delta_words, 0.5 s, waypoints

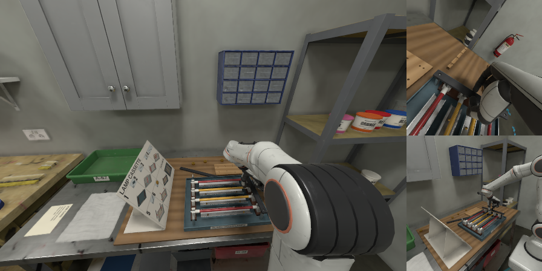R 268 594 524, -1 100 1, 100 1 7, 6, tips 24 46 155, 25 83 158, 9 64 89, -15 61 80, -31 59 72. Base. Head -5 28. Camera 680, 0 46 89, 100 0 0

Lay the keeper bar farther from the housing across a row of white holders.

R down 13 close 6t502517492i503485492m500500500r500500500l501500501 B500500500
